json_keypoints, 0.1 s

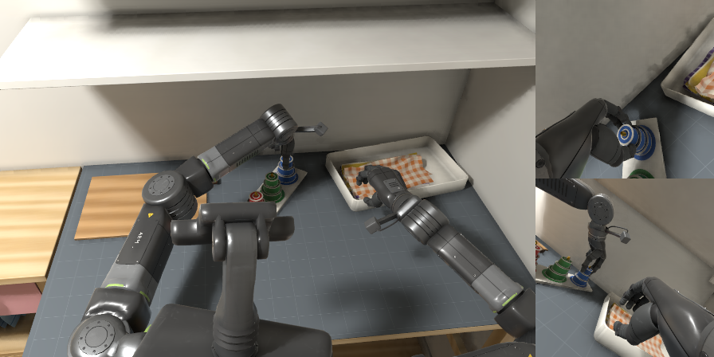R 626 -198 107, 54 30 -79, 69 38 61, 30, tips 15 24 124, 21 69 125, 4 69 125, -13 70 122, -28 72 109. L 750 18 69, 0 -3 -100, -99 -11 0, 28, tips 14 -23 125, 24 -66 126, 6 -66 125, -10 -43 56, -22 -41 51. Base. Camera -198 -105 855, 73 14 -67, 19 -98 1
{"right": {"points": [562.0, -233.4, 201.3, 609.0, -207.2, 91.1, 643.9, -188.1, 122.0], "thumb": [15.0, 24.1, 124.2], "index": [21.2, 69.5, 125.4], "middle": [3.9, 69.5, 124.9], "ring": [-12.5, 70.2, 122.0], "little": [-27.9, 71.6, 109.4]}, "left": {"points": [750.6, 21.5, 189.4, 726.6, 15.2, 69.5, 774.4, 20.7, 69.3], "thumb": [14.5, -22.7, 124.6], "index": [24.3, -66.0, 126.1], "middle": [5.7, -65.9, 124.9], "ring": [-10.5, -43.1, 55.7], "little": [-21.9, -41.5, 50.6]}, "base": [0.0, 0.0, 0.000]}

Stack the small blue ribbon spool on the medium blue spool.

{"right": {"points": [562.1, -233.4, 201.1, 609.1, -207.3, 90.9, 644.0, -188.3, 121.7], "thumb": [15.0, 24.2, 124.2], "index": [21.3, 70.1, 125.4], "middle": [3.9, 69.5, 124.7], "ring": [-12.6, 70.4, 122.0], "little": [-27.8, 71.6, 109.4]}, "left": {"points": [750.6, 21.4, 189.3, 733.9, 15.9, 69.4, 766.9, 19.7, 69.2], "thumb": [16.5, -35.8, 121.6], "index": [22.3, -57.0, 124.0], "middle": [5.7, -61.9, 123.9], "ring": [-10.7, -43.4, 55.5], "little": [-21.4, -41.0, 51.5]}}
